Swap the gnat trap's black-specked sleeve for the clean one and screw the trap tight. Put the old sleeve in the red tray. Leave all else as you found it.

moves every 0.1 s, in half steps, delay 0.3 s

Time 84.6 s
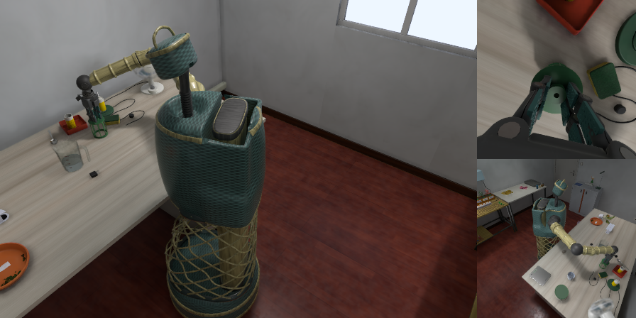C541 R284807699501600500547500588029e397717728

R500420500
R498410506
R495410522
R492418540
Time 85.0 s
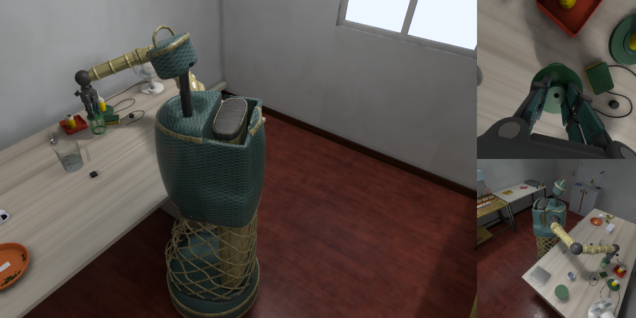C541 R284798699500600500547500588029e398715728

R487428559
R482438575
R480442583
R480444585502502500500
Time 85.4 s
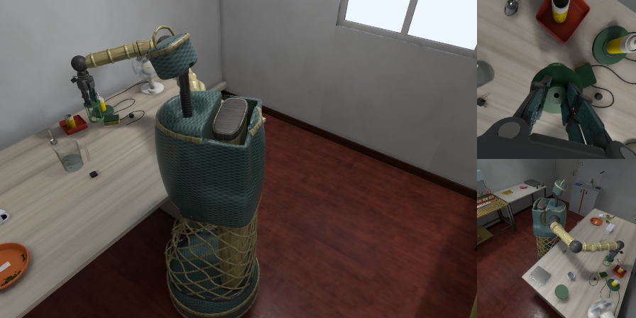C541 R283779706500600500547500588029e401709727

R480452587
R480464587
R479478589
R477488591
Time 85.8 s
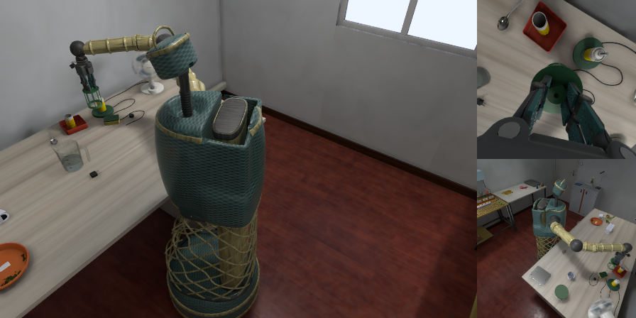C541 R279766724501600499548500588029e399706726

R477498589502502502500
R480504585
R484506573
R487508555
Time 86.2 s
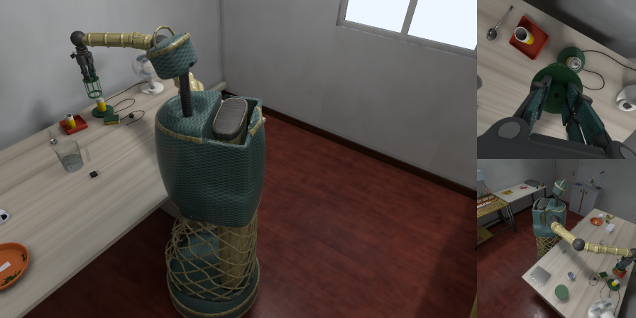C541 R274762745500600499548501588029e393706723

R490508534
R495506516
R498502504
hold
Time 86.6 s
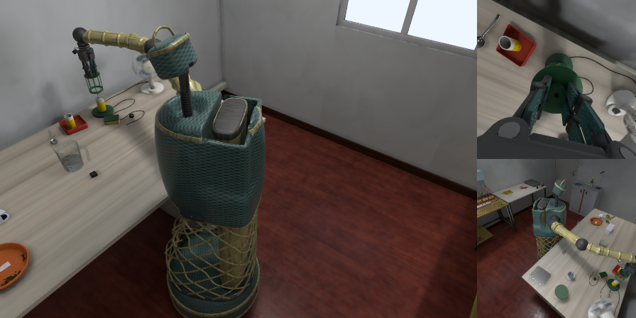C541 R271764760500600499549501587029e385709719

R500498498
hold
R500500498
R500510496
R500524498
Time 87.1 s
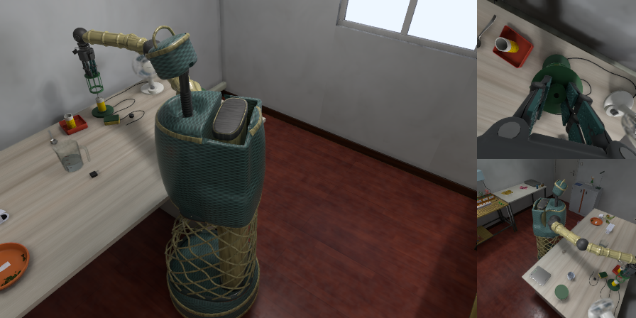C541 R270764761500600500549500587029e383710718

R500542498
R500556498
R500566500
R500570500
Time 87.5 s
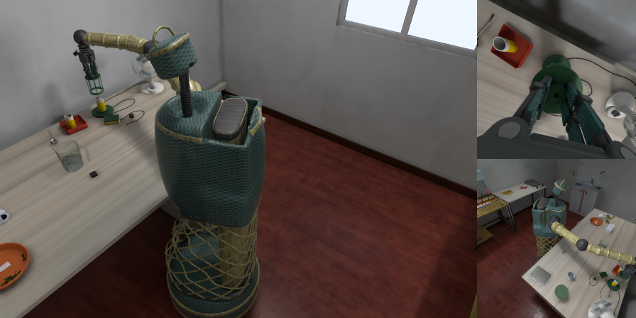C541 R270768761500600500549500587029e383711718

R500566498
R500558498
R502540498
R502522498
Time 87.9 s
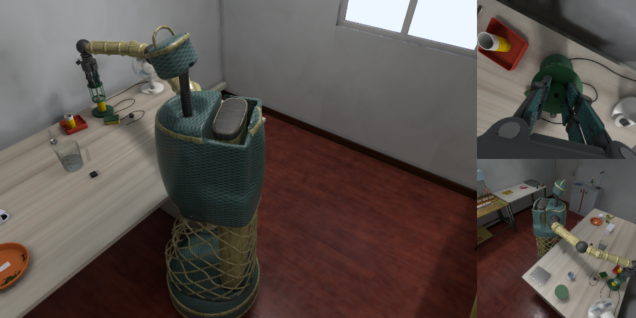C541 R270784761500600500549500587029e383717720

hold
R500498496
hold
hold
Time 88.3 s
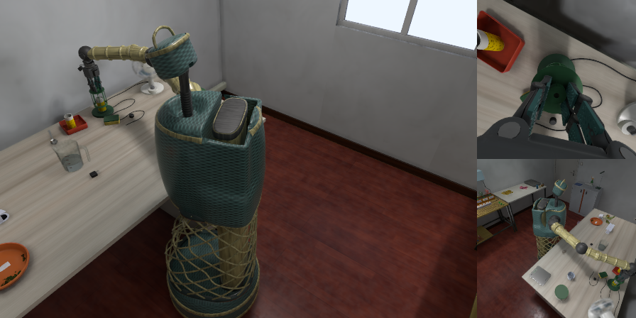C541 R270792761500600500549500587029e383721721

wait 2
R500502498500500498500
R500506500
R500510500
R502512498
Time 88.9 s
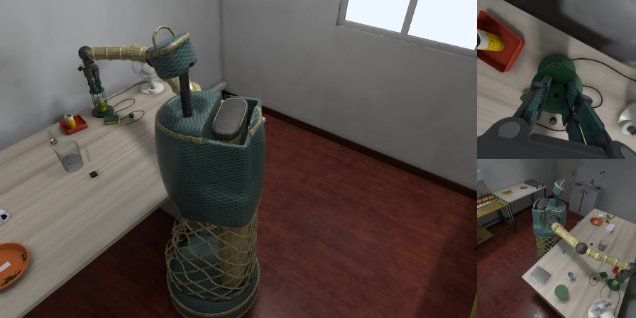C541 R270792761500600500549500587029e383721721

R502512498
R500508498
R500504498
hold
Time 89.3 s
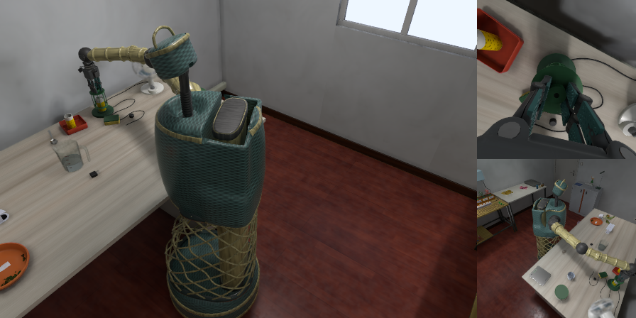C541 R270794761501600500549500587029e383723720

hold
hold
R500504498
R500514498
